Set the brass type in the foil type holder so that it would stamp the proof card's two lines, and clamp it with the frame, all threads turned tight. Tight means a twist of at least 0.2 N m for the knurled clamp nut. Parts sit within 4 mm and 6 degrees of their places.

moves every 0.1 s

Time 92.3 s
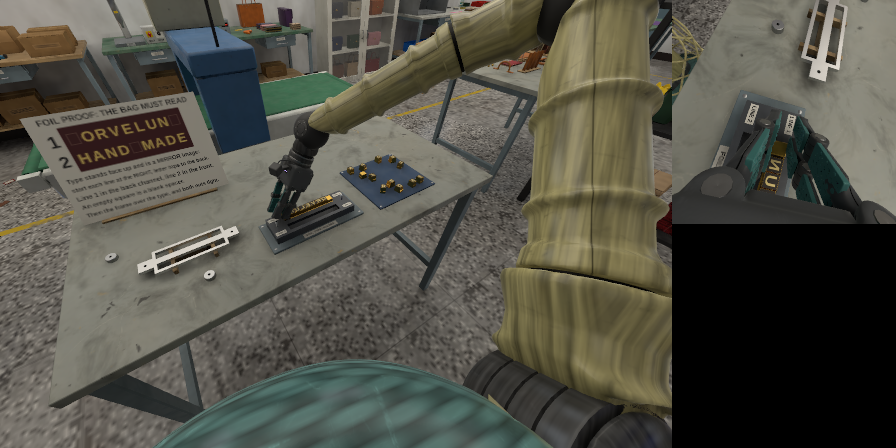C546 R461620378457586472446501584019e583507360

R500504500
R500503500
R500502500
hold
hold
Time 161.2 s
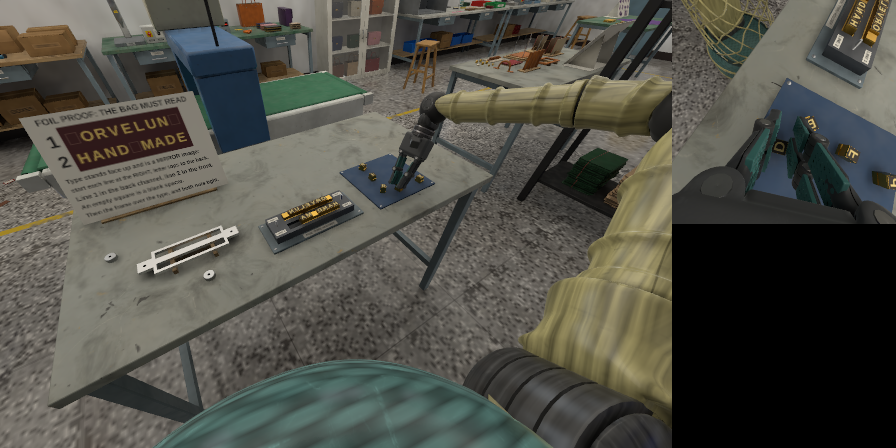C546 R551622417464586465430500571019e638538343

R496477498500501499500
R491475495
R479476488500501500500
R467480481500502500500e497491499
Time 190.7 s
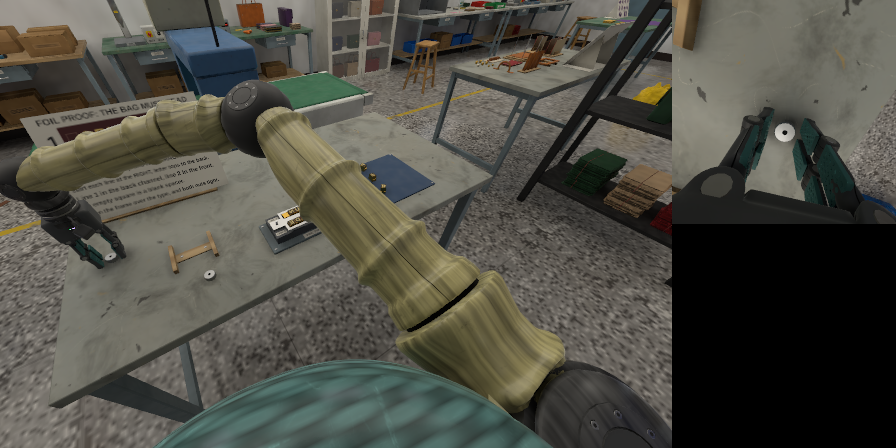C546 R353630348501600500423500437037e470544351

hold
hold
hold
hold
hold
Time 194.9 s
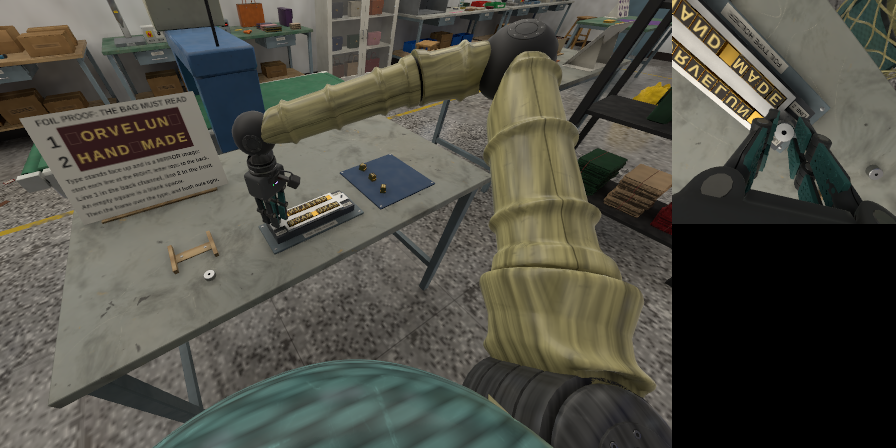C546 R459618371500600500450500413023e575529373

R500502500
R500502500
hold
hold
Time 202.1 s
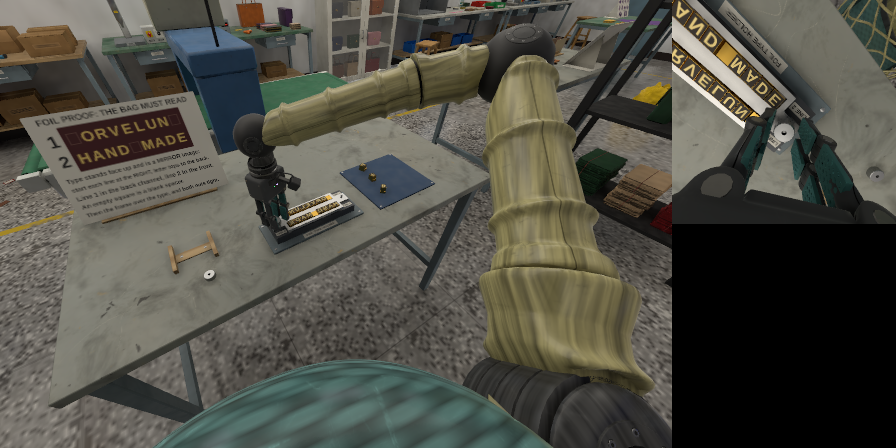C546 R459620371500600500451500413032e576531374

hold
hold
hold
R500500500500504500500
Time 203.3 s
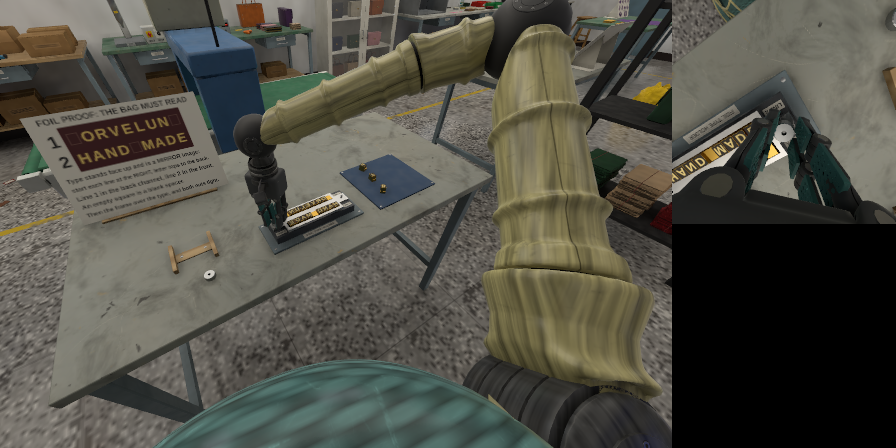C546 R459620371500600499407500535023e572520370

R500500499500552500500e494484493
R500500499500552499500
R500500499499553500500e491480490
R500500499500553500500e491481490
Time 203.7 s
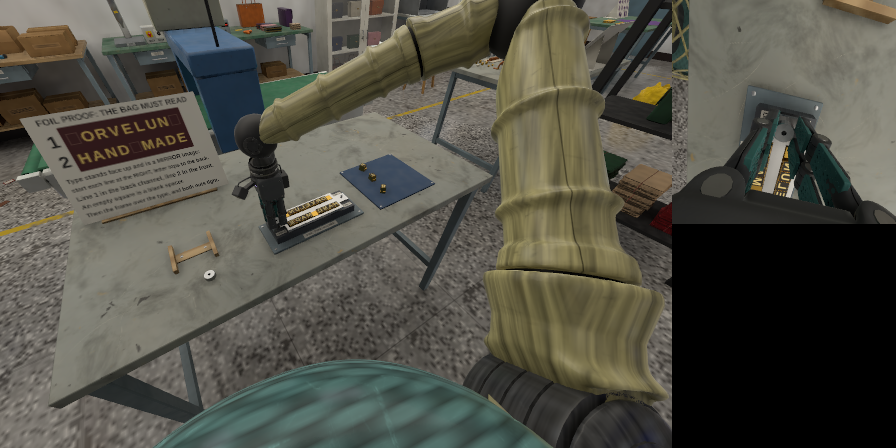C546 R460620371499600499460500592023e569512366

R500500499500553499500
R500500499499554499500e487477488
R500500499499555500500
R500500499499555500500e484476485
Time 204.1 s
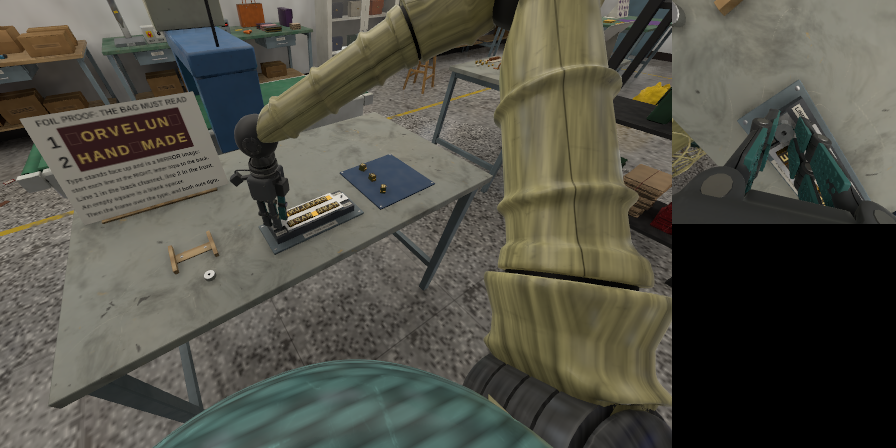C546 R459620371499600499539501592023e564502361

R500500499499556499500e483476484
R500500499499556499500
R500499499500555499500e478474481
R500499499500555499500
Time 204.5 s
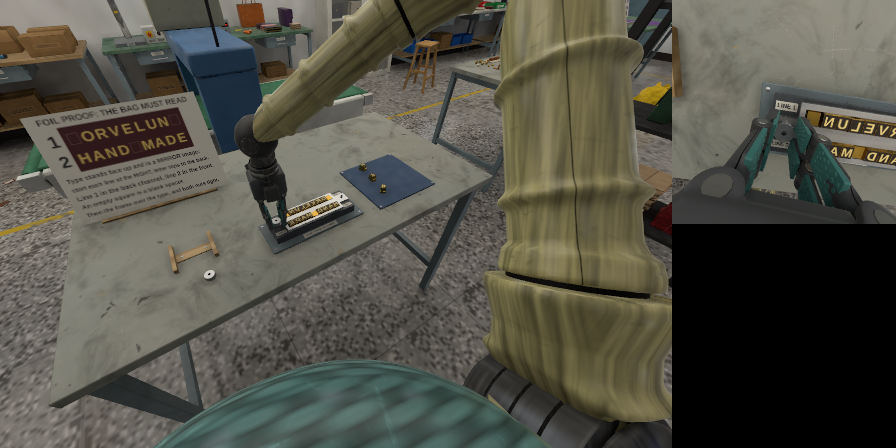C546 R460620371499600500594501533023e556491353

R500499499499555500500e473474476
R500499499500555499500e471475474
R500499499500555499500
R500499499500556499500e466476471
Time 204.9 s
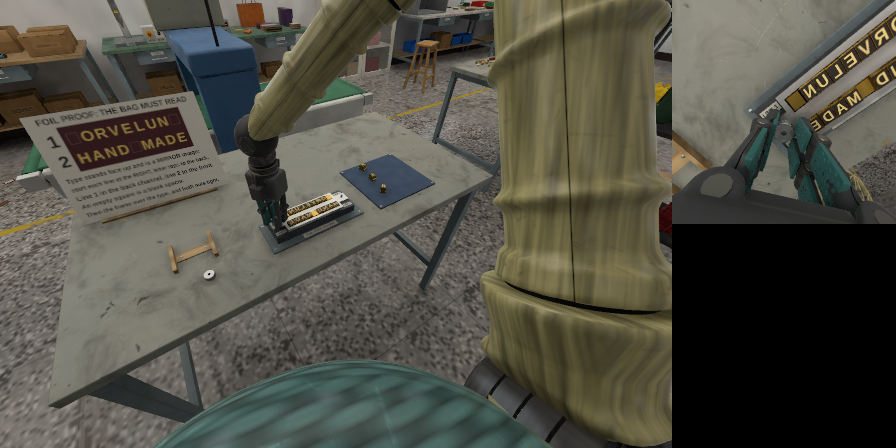C546 R460620371499600499588500452023e544480342

R500499499500555499500
R500499499500555499500e463481470
R500499499500545499500
R500499499500523499500
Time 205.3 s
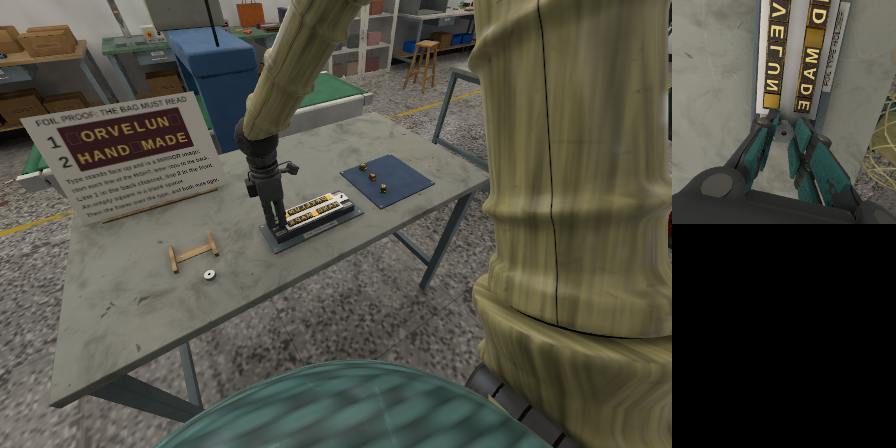C546 R460620371499600500535500406023e530473331

hold
hold
R500499499500500500510
R500499499500500500509
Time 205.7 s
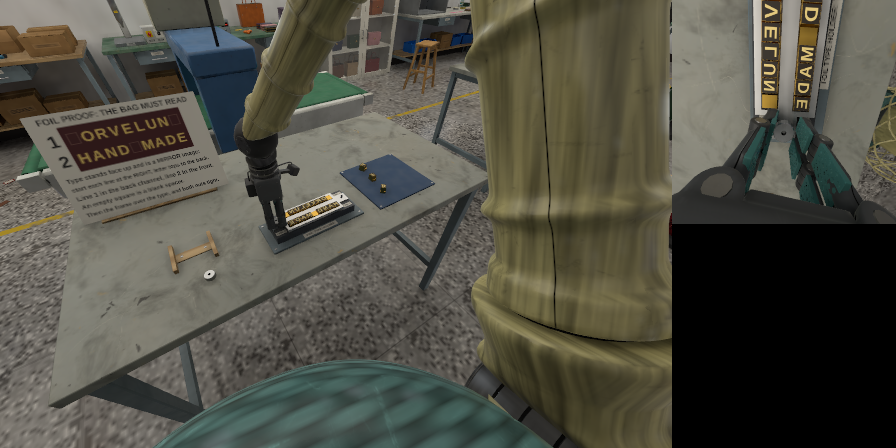C546 R460620371499600500533500406033e528472329

hold
hold
R499500500500497500500
R499500499500479500500
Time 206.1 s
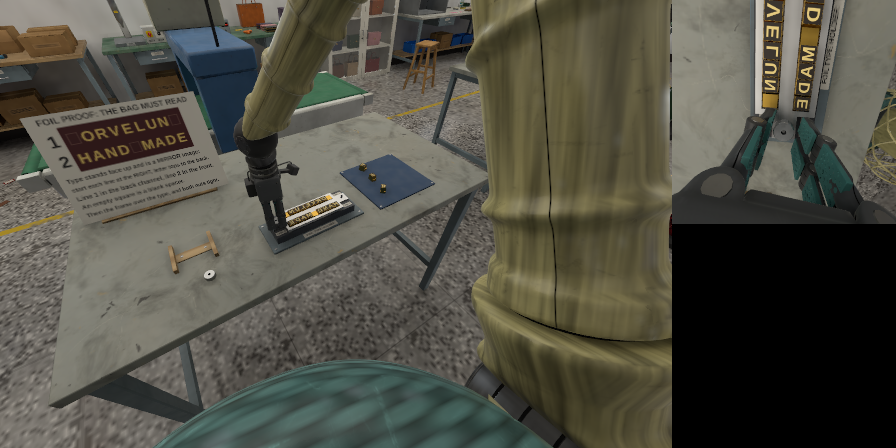C546 R460620371500600500538500408032e529472330

R500500500500458500500e528513524
R501500501500447500500e536519531
R501500501500445500500e536522531
R500500499500445500500e534524529
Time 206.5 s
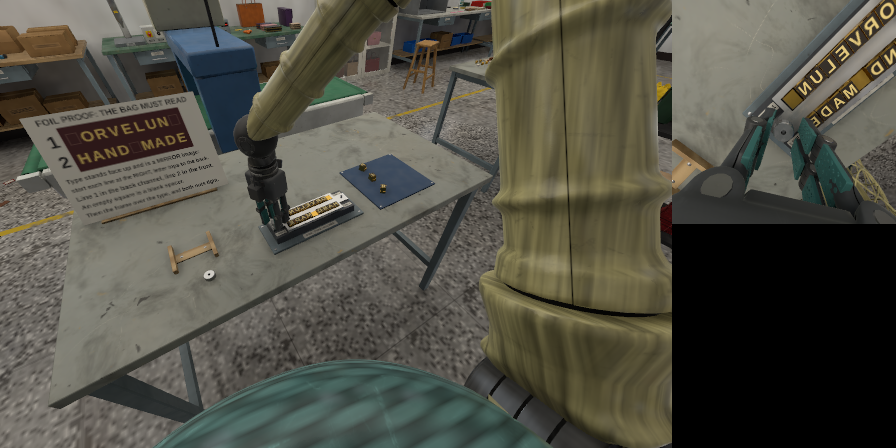C546 R460619371500600499593500462032e542479341

R499499499500445500500e532525528
R500500500500445500500
R500501501500445500500e527527524
R499500500501445500500e526529523
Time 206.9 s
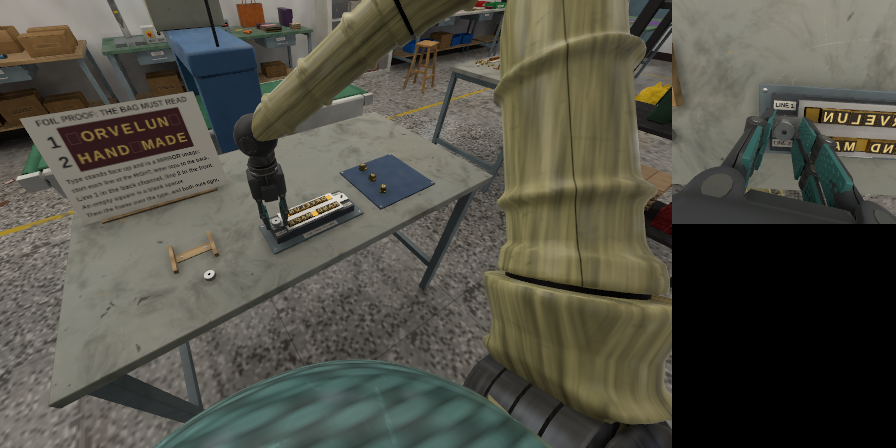C546 R460619371500600499590500543032e555490352

R500500500501445500500
R500500500500445500500e520526519
R500500499500445500500
R500501500500445500500e516526516
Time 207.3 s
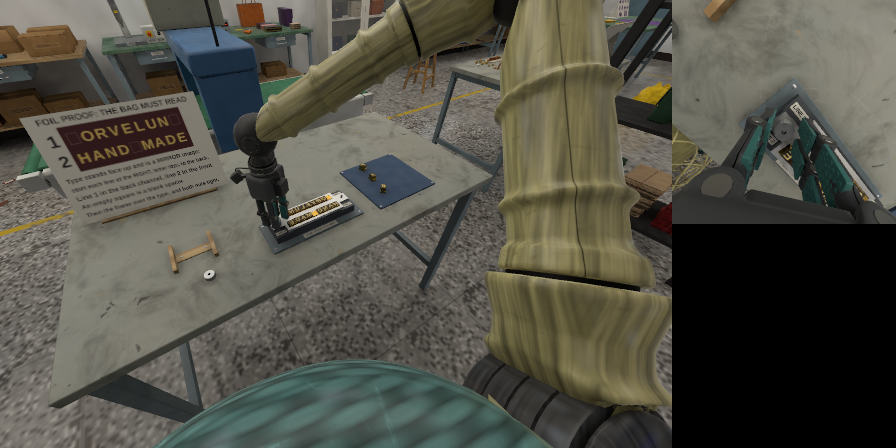C546 R460619371500600500529500596032e564501360

R500501499500445500500
R500500500500446500500e513524513
R500500500500447500500
R500500500500447500500e510521511
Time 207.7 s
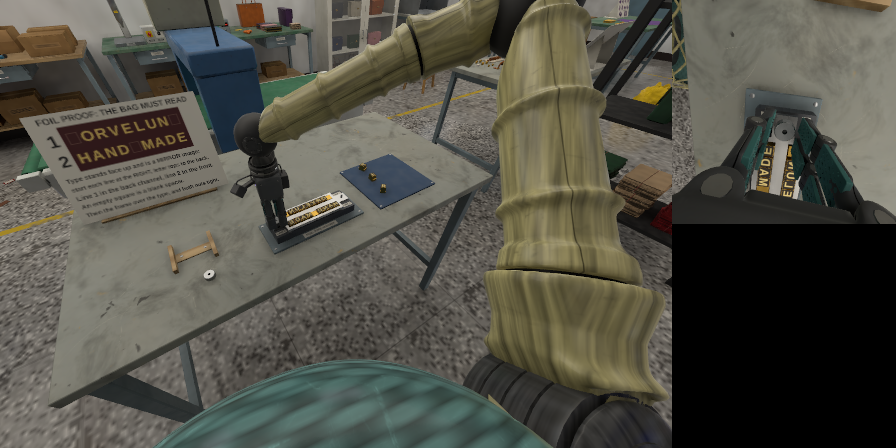C546 R460619371500600499450501587032e569511366

R499500500500447500500
R499500500500447500500e508520509
R500501499500447500500
R500500499500448500500e507518508
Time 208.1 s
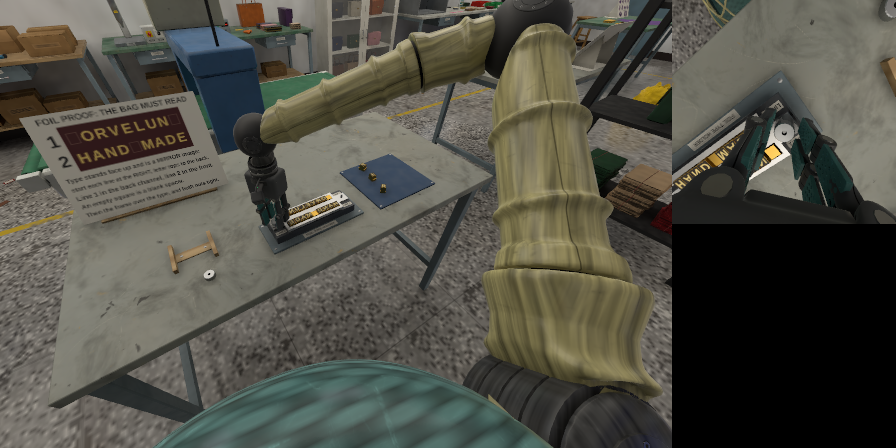C546 R460619371500600499403500525032e572520370

R500500500500448500500
R500500500500447500500e506516506
R499500500500447500500
R500500499500448500500e505516506
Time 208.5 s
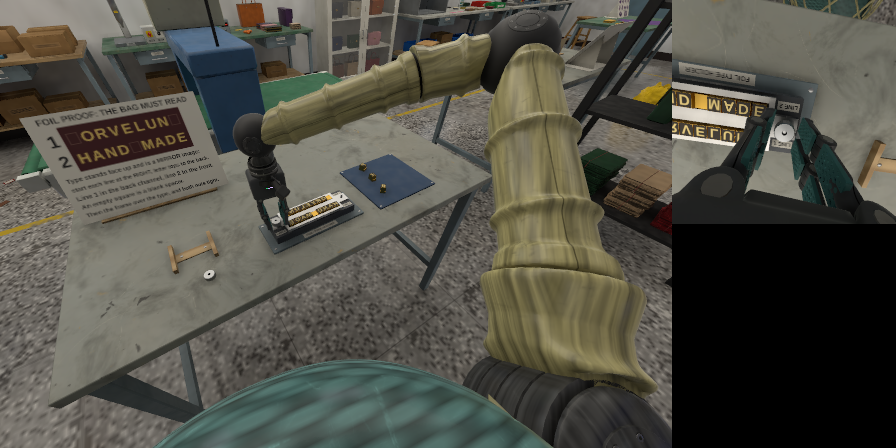C546 R459619371501600499414500448032e574526372

R500500500500448501500
R500501500500455500500e504513504
R500500500500476500500
R499500499500493500500
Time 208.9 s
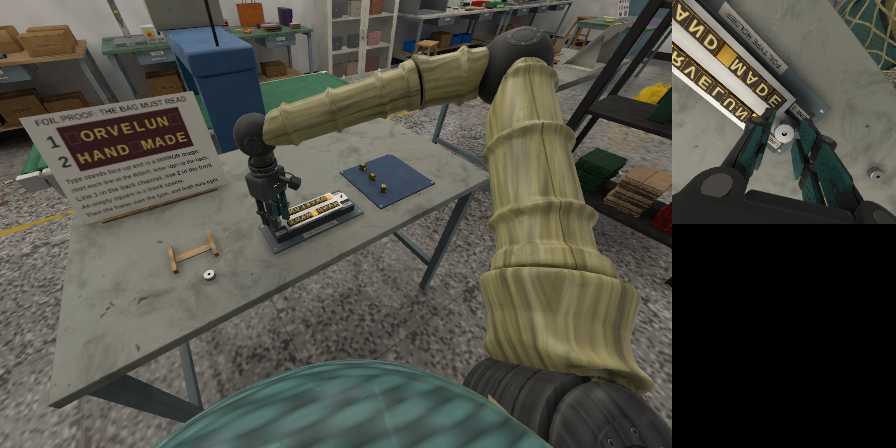C546 R460619371500600499450499413032e576532374

hold
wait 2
R499501500500500500468
hold
hold
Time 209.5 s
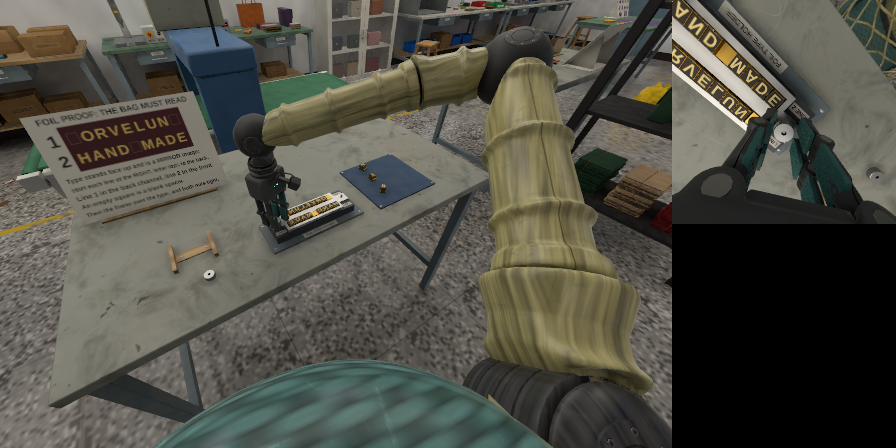C546 R459620371500600499451499413024e576532374

hold
R500499499500504500500
R500499499500522500500
R500500499500542500500e498490497
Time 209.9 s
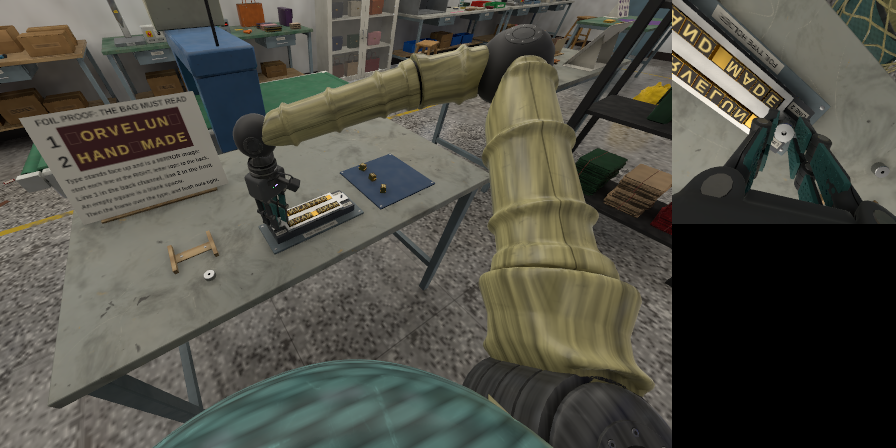C546 R459620371500600499439499421023e576530374

R500500499500551500500
R500500499500553500500e496486495
R500500499500553500500
R500500499500553500500e495486495
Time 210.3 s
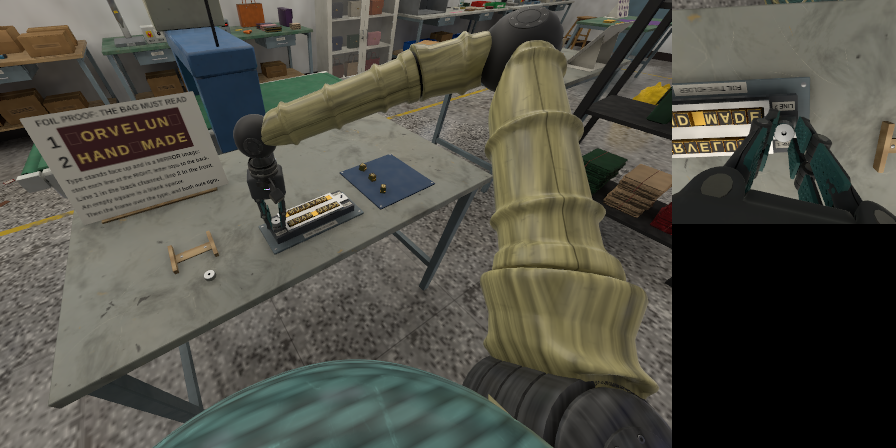C546 R459620371500600499401500486023e574524372

R500500499500553500500
R500500499499552500500e494484493
R500500499499552500500e494484493
R500499499500553500500e492483492
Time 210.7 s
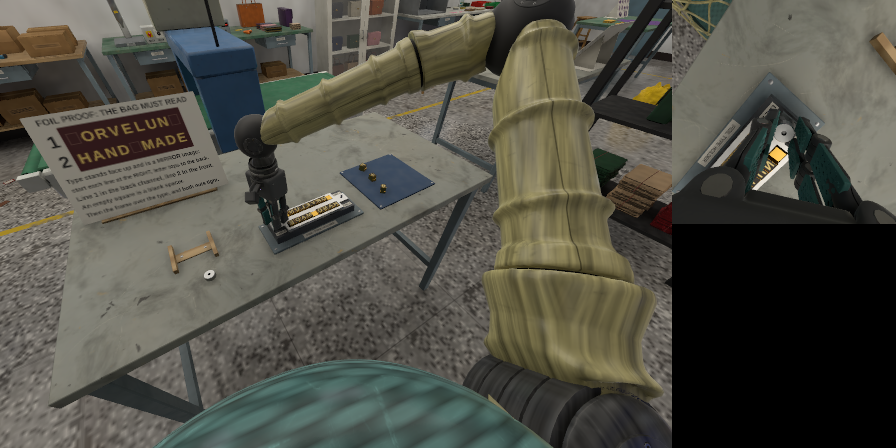C546 R459620371499600499421500561023e572517369

R500499499500553499500
R500499499499553499500e490480490
R500499499499553500500
R500499499500554500500e488478488
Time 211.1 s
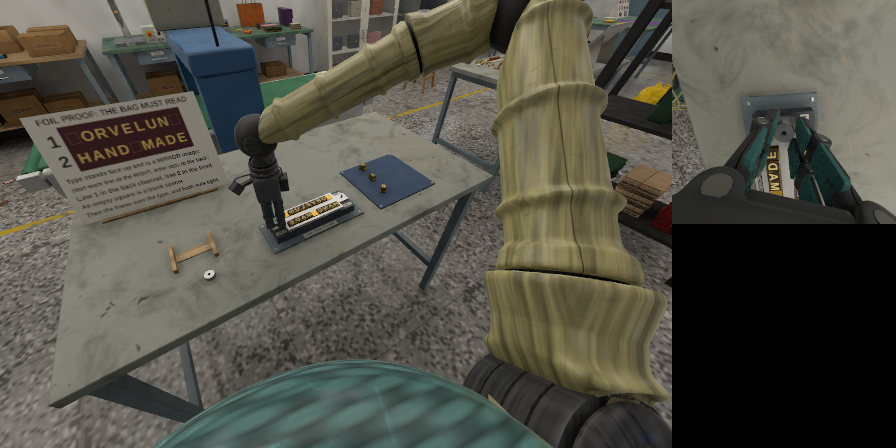C546 R459620371499600499488501599023e568508364

R500499499500555499500
R500499499500555499500e484476486
R500499499500555499500
R500499499500556500500e481475483
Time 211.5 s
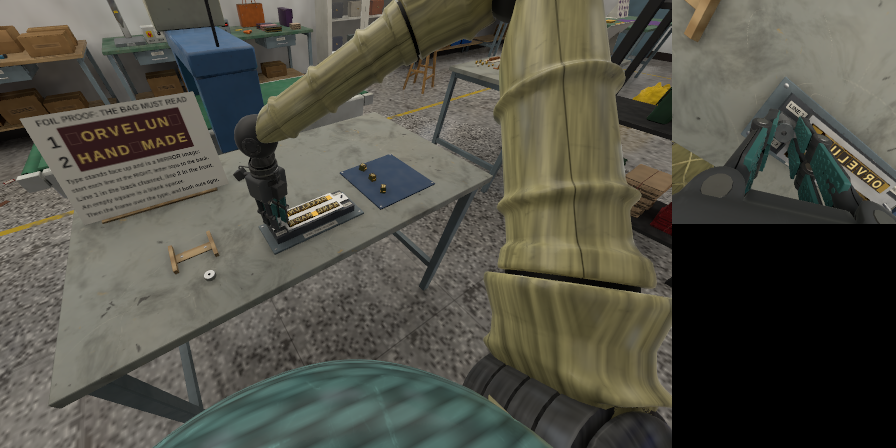C546 R459620371499600499565501576023e561498358

R499499499500556500500
R499499499499555500500e476474479
R499499499499555500500e475474477
R499499499500555499500e472474475
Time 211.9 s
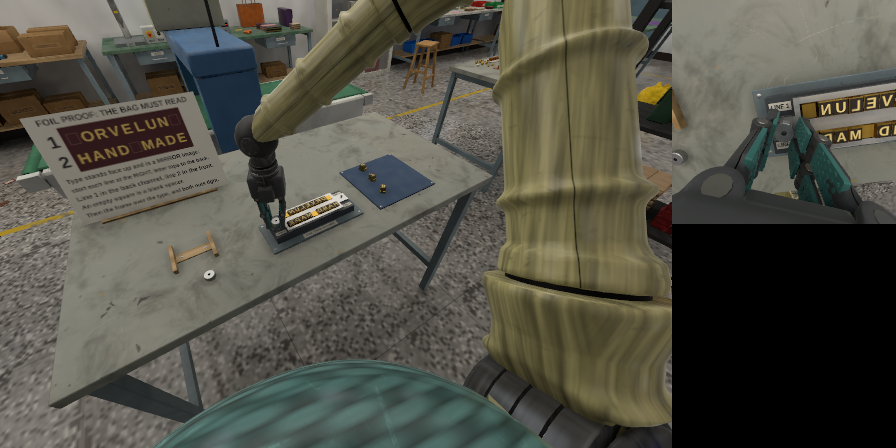C546 R459620371499600499600501502023e552487350

R499499498500555499500
R499499498500556499500e467475472
R499499498500555499500
R499499498500555500500e465480470
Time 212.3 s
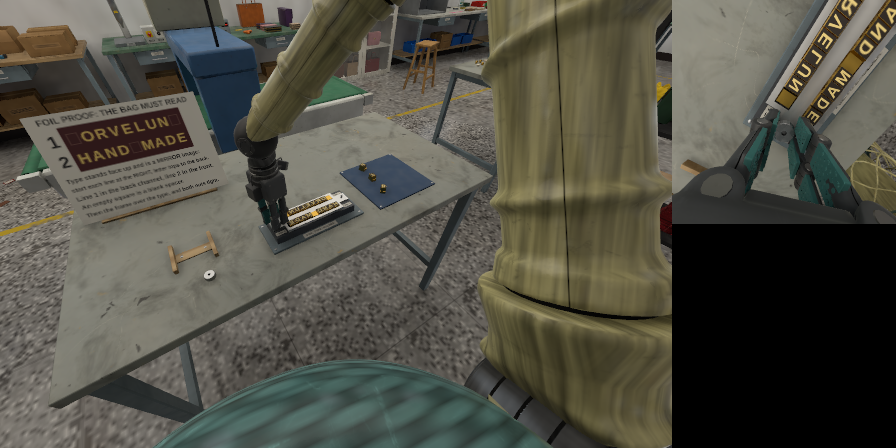C546 R459620371500600500569500427023e538477338

R499499499500545500500
R499499499500523499500
hold
R499499499500500500500
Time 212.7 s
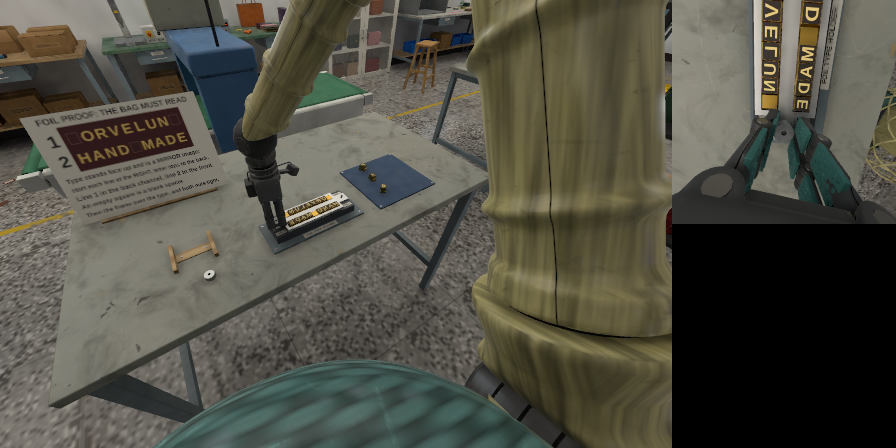C546 R460620371500600500533500406023e530473331

hold
R499499499500499500510
R499499499500499500509
hold
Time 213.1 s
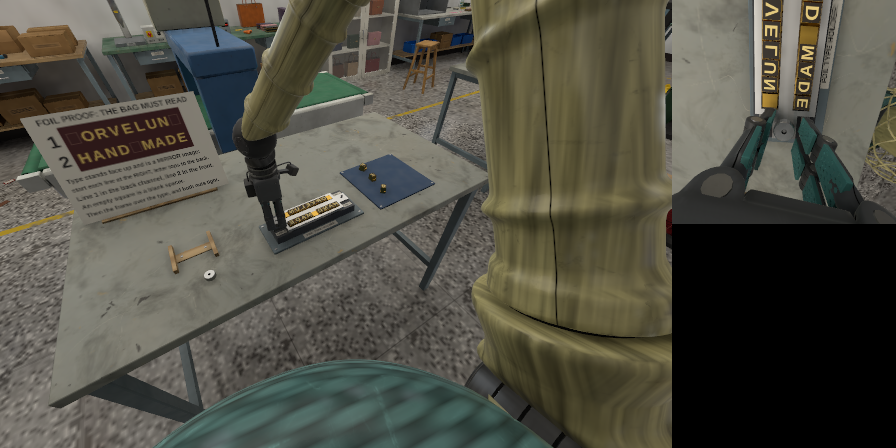C546 R459620371500600500533500406032e530473331

hold
R500500500500489500500
R500500499500468500500e523510519
R501500499500451500500
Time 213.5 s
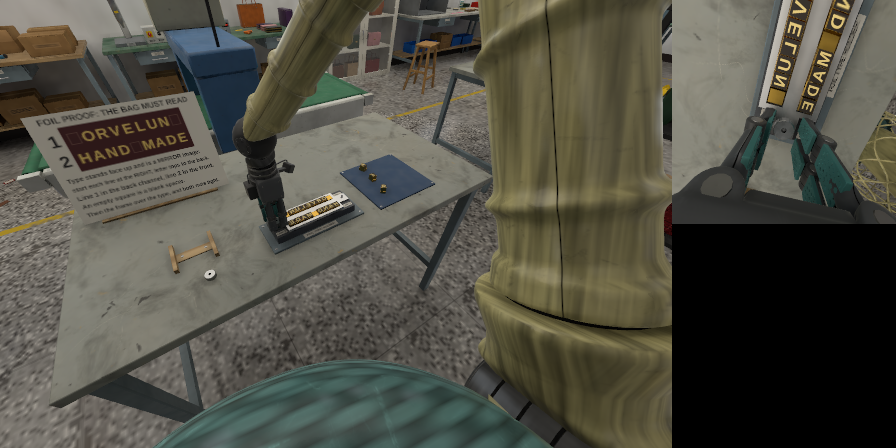C546 R460620371500600500561500421032e534475335

R501500501500445501500e537521530
R500500500500445500500
R500499500500445500500e533526528
R500499500500445500500
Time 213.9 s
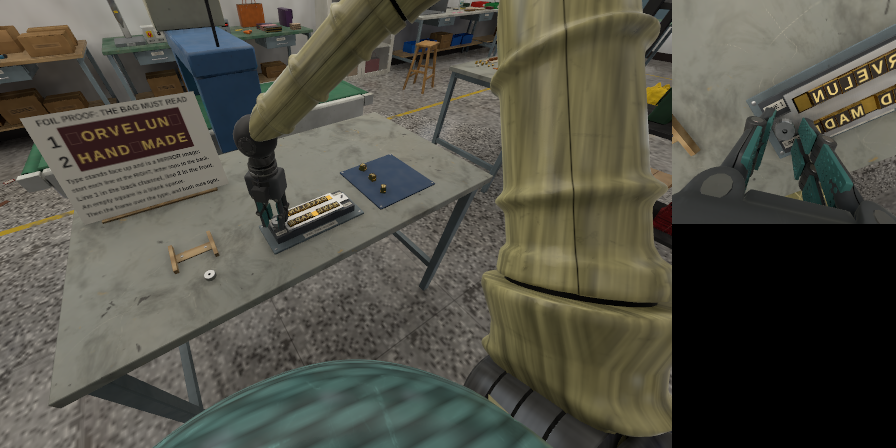C546 R460619371500600499600500493032e549484347

R500500501500445500500e528528526
R499500500500445500500
R499501500500445500500e523528521
R500501499500445500500
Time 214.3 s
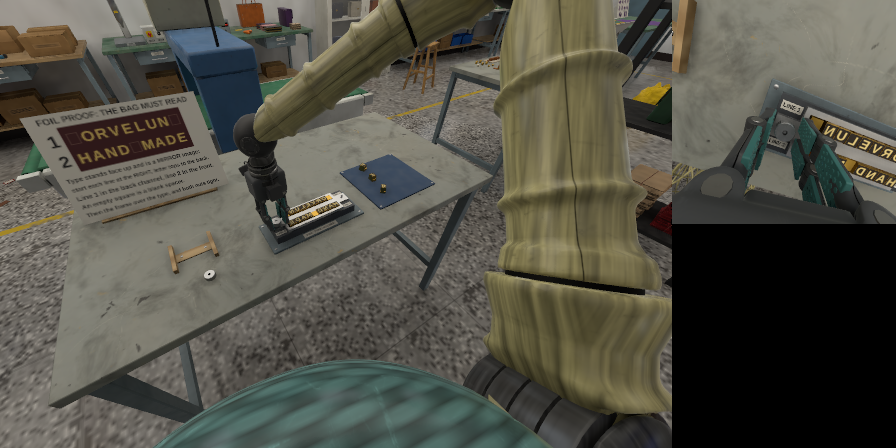C546 R459620371500600499573501569032e560496357

R501500500500445500500e519527518
R500500500500445500500
R499501500500445500500e514525515
R499500500500445500500
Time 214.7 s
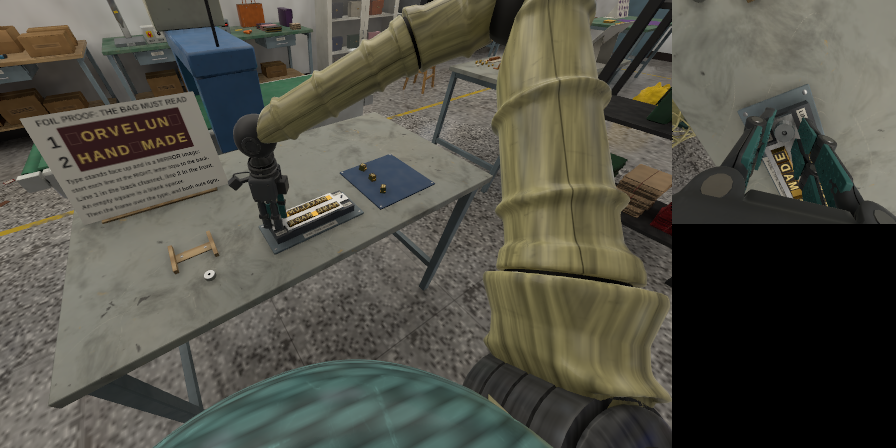C546 R459620371500600499498501600032e566507364

R500500500500446500500e512521511
R500500499500447500500e511522511
R500500499500448501500
R500500500500448501500e509518508
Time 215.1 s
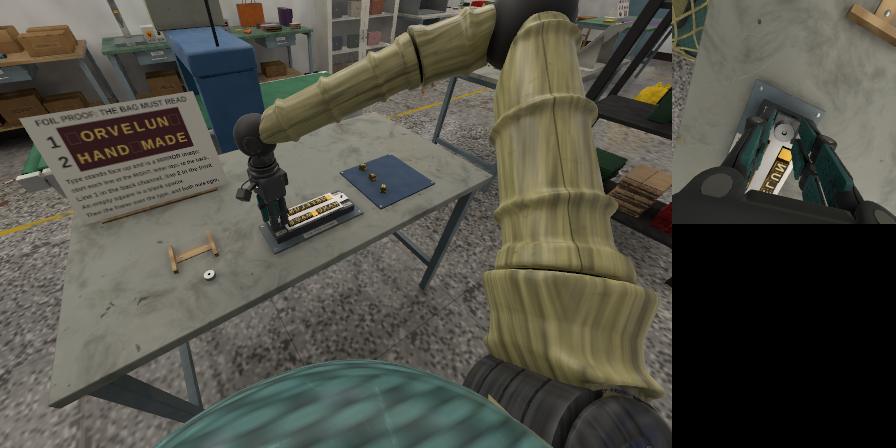C546 R460619371500600499427501568032e571516368

R500500500501447500500e507519508
R499501500501447500500
R500501500500448500500e505517507
R500499499500448500500
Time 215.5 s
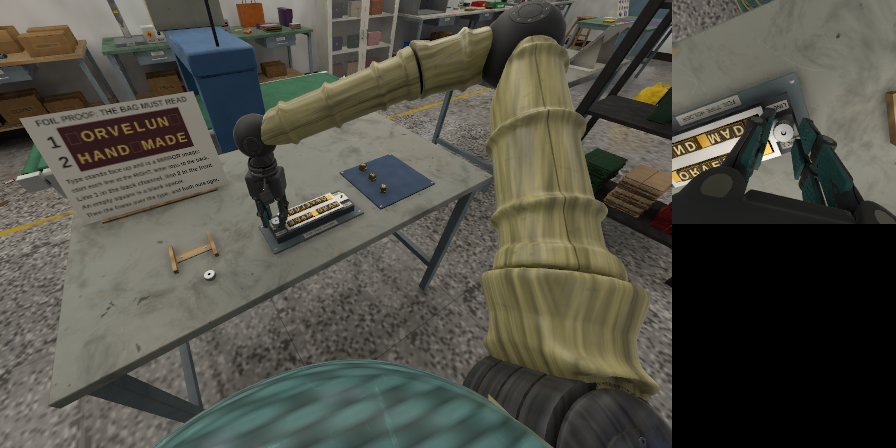C546 R460620371500600499400500496032e574524371

R500500500500447500500e505516506
R500500499500447500500
R500500500500448500500e504516505
R500500500500449500500
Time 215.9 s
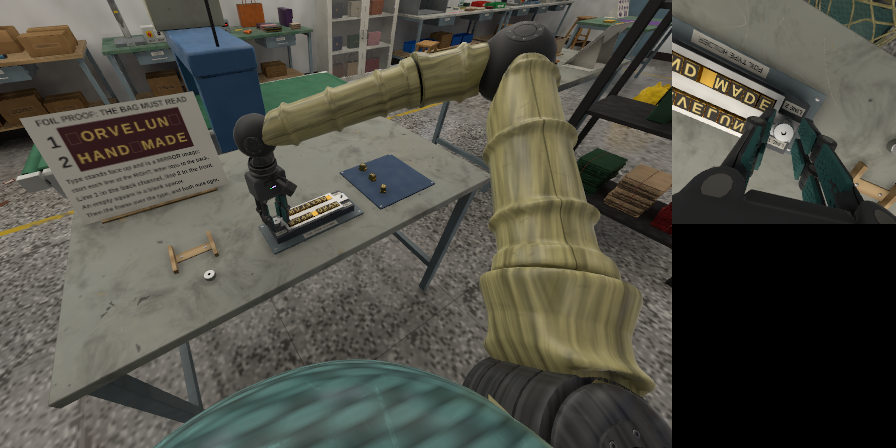C546 R460619371500600499433499426032e576530374

R500501500500465500500e502509503
R499500499500486500500
hold
hold
R500500500
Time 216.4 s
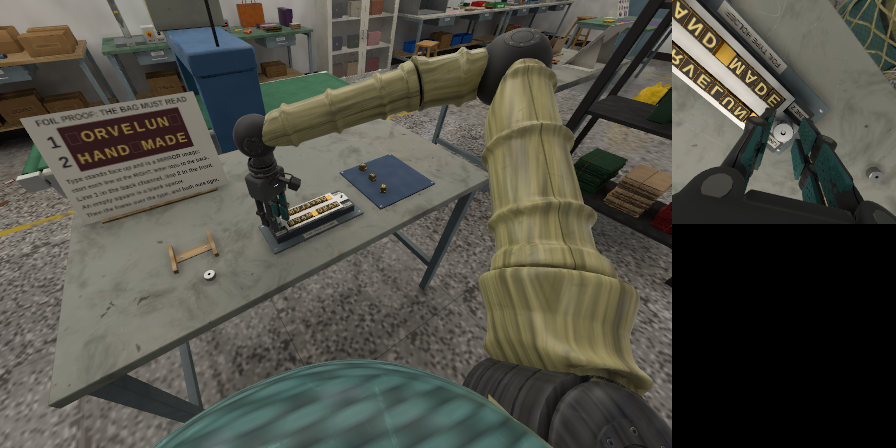C546 R459620371500600499451499413032e576532374

R500500501500500500468
hold
hold
R500500500
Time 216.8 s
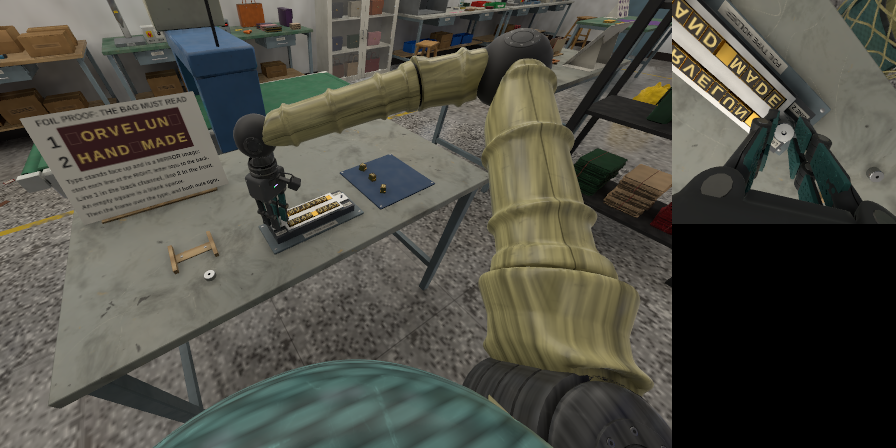C546 R459620371500600499451499413023e576532374

R500500500500504500500
R500500500500522500500e499496499
R500500500500542500500
R500500500500551500500e497488496
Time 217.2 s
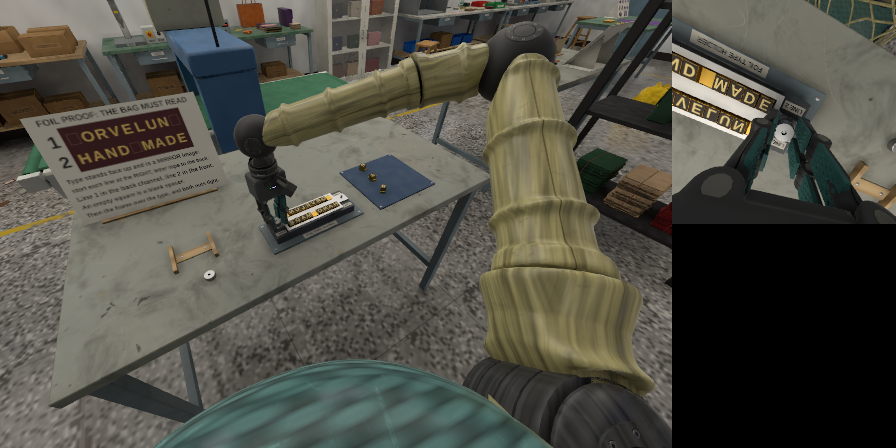C546 R459620371500600499419499441023e576530374

R500500500500552500500
R500500500500553500500e495486495
R500500500500553499500
R500500500500553499500e494485494
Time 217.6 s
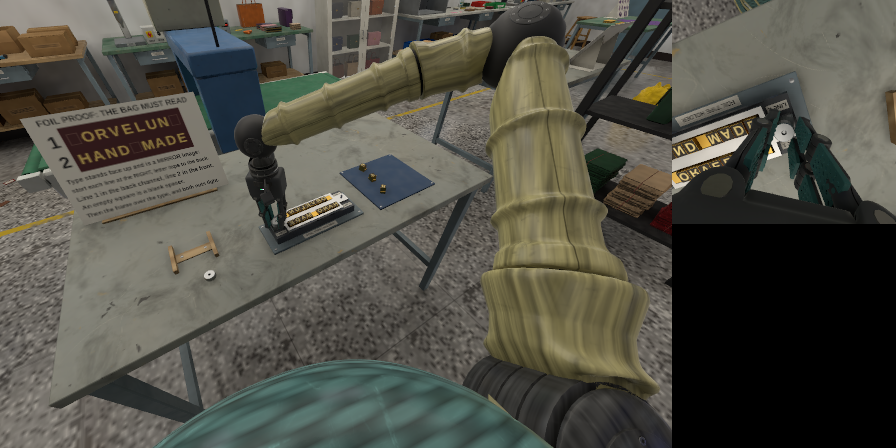C546 R459620371500600499401500516023e574524371

R500500500500553499500
R500500500500552500500e493483493
R500500500500552499500
R500500500500553499500e491482492
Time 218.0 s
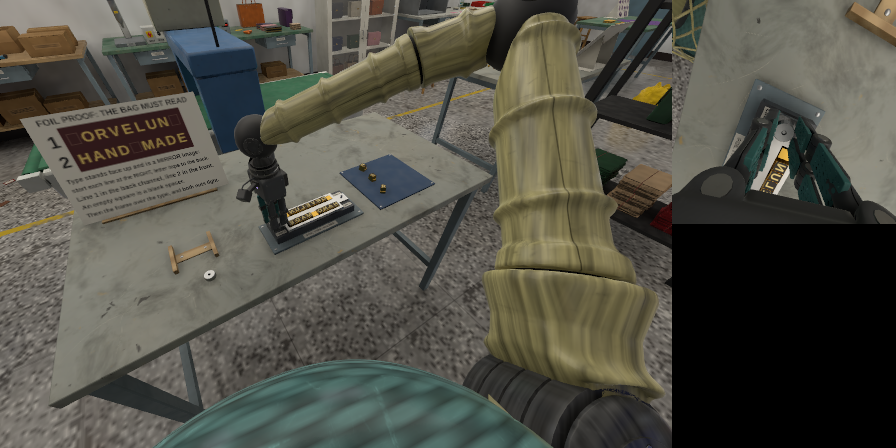C546 R459620371500600499442500582023e571516368

R500500500500553499500
R500500500500553500500e490480490
R500500500500554500500
R500500500500555500500e487478488
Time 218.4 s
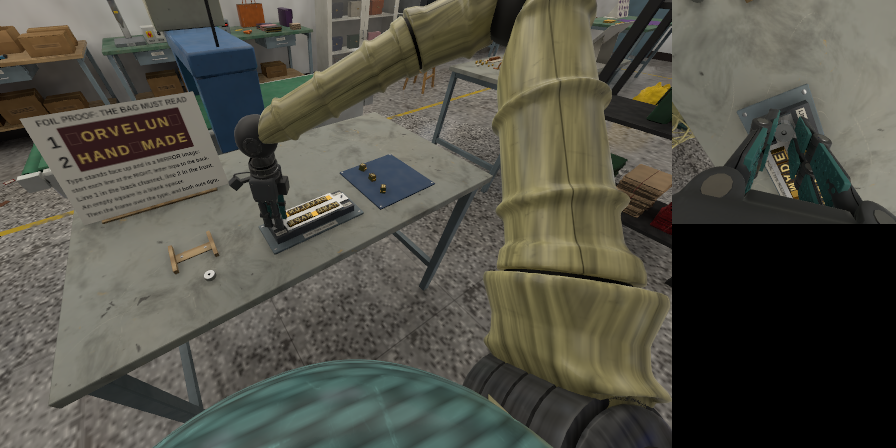C546 R459620371499600499519501598023e567507364

R500500500500555499500
R500500500499555499500e483476485
R500500500499556500500e483476484
R500500499500556500500e481475482
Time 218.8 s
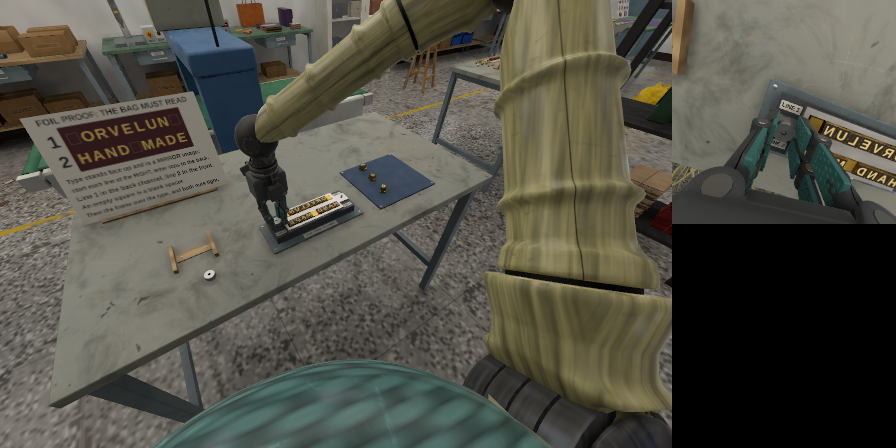C546 R459620371499600499586501551023e560497358

R500500499500555499500
R499500499500555499500e475474478
R499500499500555499500
R500500499500555499500e470474475
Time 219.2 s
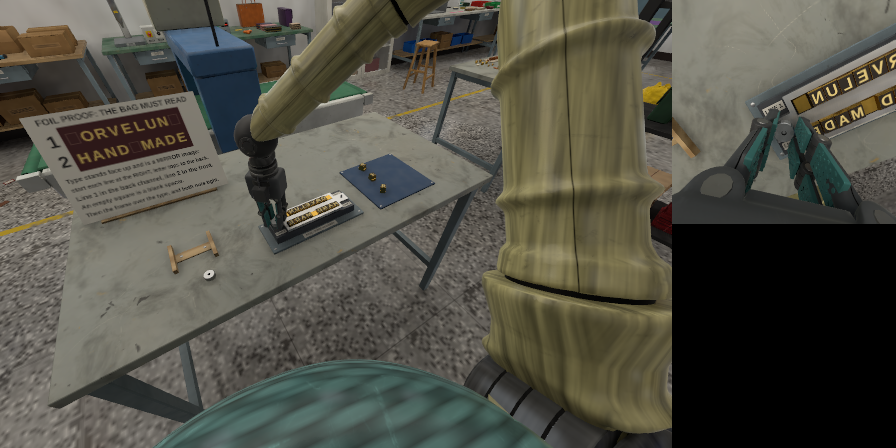C546 R459620371499600499596500471023e550486348

R500500499500555499500
R500500499500555499500e466477472
R499500499500555499500
R499500499500545499500
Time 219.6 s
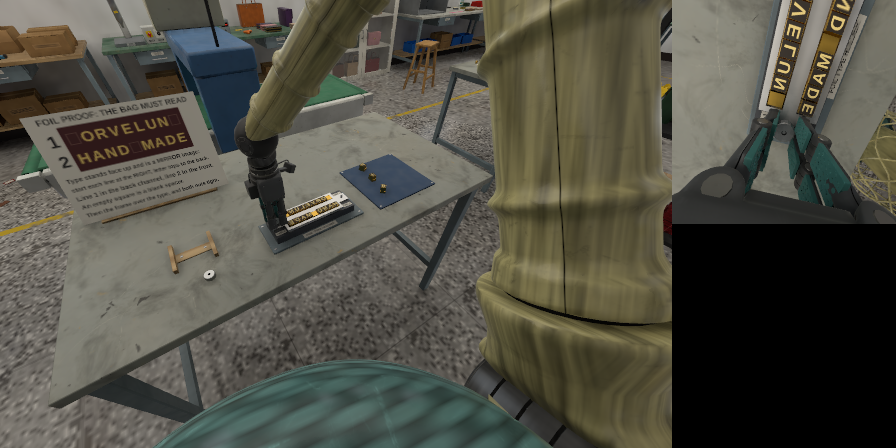C546 R459620371499600499545500411023e536476336

R499500499500523499500e484492487
hold
R500500499500500500500
hold
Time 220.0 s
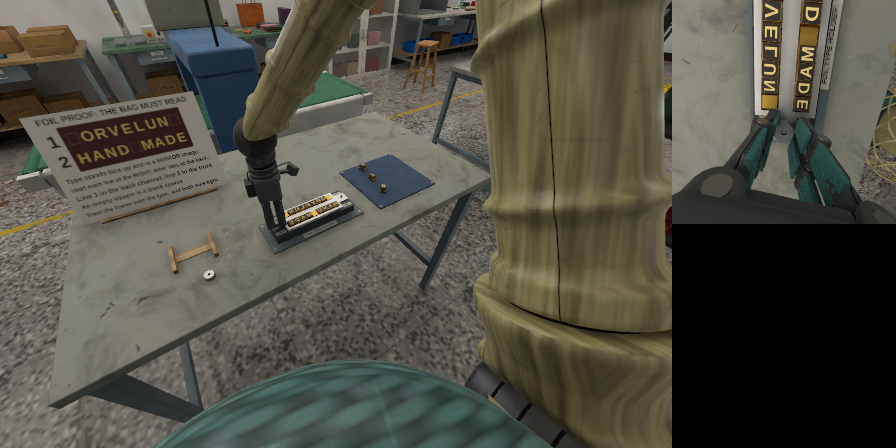C546 R460620371500600500533500406023e532474333

hold
R499500499500500500510
R499500499500499500509
hold
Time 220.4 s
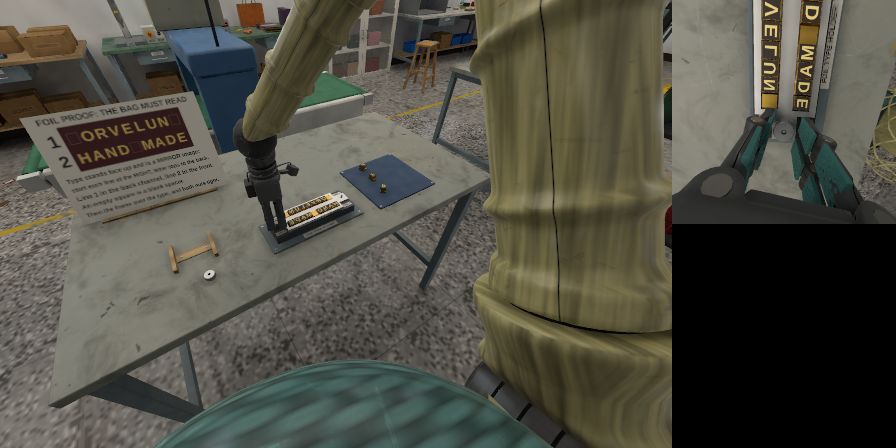C546 R459620371500600500534500406032e532474333

hold
R501499500500490500500
R500499500500468500500e523511519
R500500500500451500500
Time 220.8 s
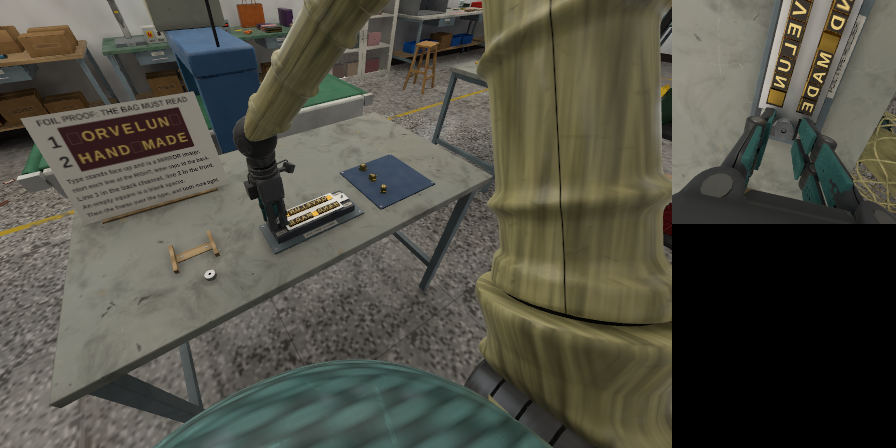C546 R460620371500600500561500421032e536476337

R501500501500445500500e535522530
R500500500500445500500
R499500500500445500500e531526527
R499500500500445500500
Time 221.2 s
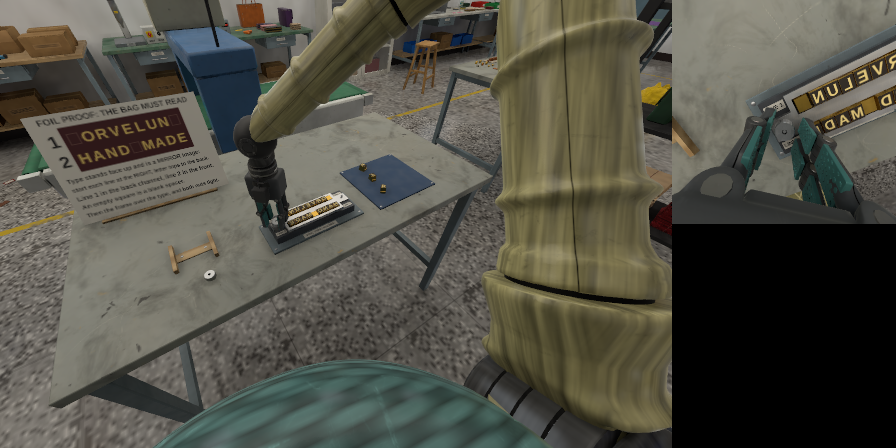C546 R459620371500600500600500493032e550486349

R500500500500445500500e527528524
R500500500500445500500
R500500500500445500500e522528520
R500500500500445500500
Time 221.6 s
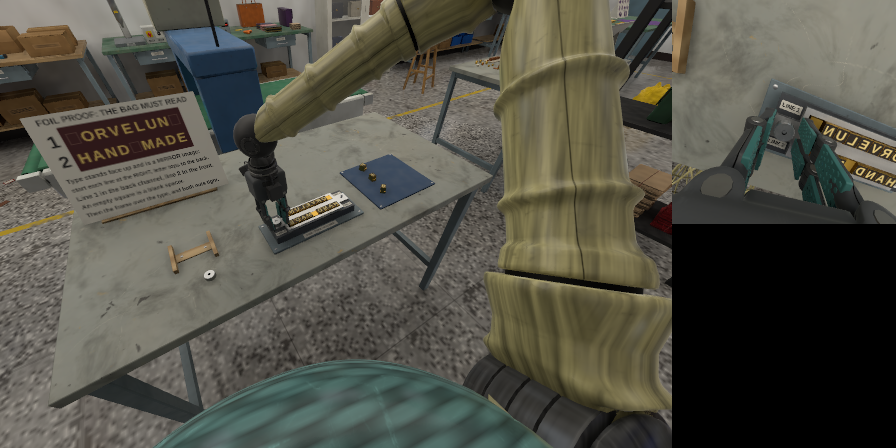C546 R460620371500600499573501569032e561497358

R500500500500445500500e517526517
R500500500500445500500
R500501499500445500500e513525514
R499501499500445500500
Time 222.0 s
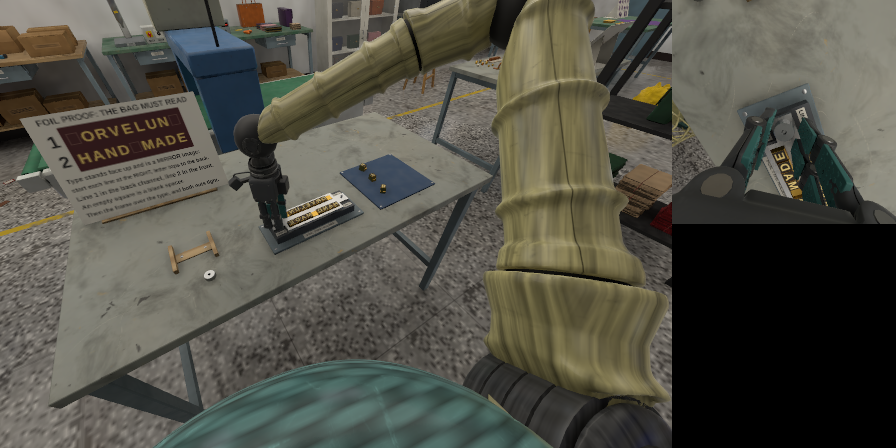C546 R460620371500600499498501600032e567508364

R499500500500446500500e511522511
R499499500500447500500
R500500500500448500500e509520509
R500500500500447500500
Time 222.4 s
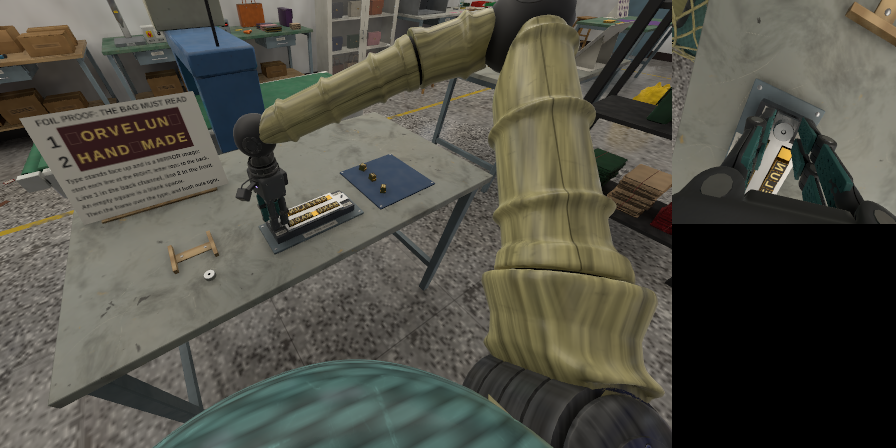C546 R459619371500600499427501568032e571517369

R500501499500447500500e508518508
R500500499500448500500
R500500500500448500500e507517507
R500500500500447500500
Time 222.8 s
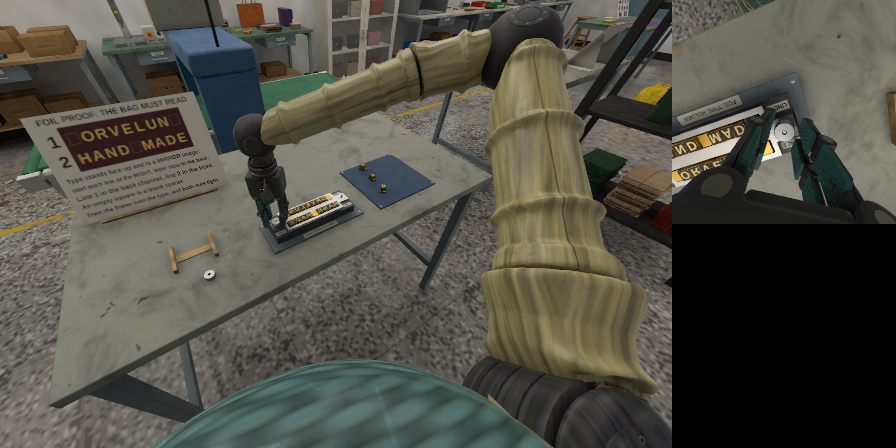C546 R460620371500600499400500495032e574525372

R499501500500447501500e506516506
R500500500500450501500e505516505
R500500500500468500500
R500500499500488500500
